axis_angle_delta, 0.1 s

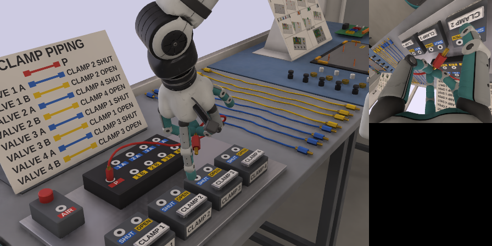R 439 275 176, 8 -44 -89, 99 17 1, 0, tips 0 -6 133, 89 -29 145, 5 6 132, -6 7 134, -88 -29 145. Base. Camera -2 843 558, 57 -69 -45, -77 -64 -1

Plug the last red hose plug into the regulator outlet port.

position: -3.0 -3.3 -2.5; rotation: 0.27 0.07 -0.96 7.8; thumb: 0.0 1.0 -0.9; index: 0.0 0.1 0.0; middle: -0.6 -0.8 -0.8; ring: 0.8 -1.0 -0.9; little: 0.0 0.0 0.0
base: 0.0 0.0 0.0
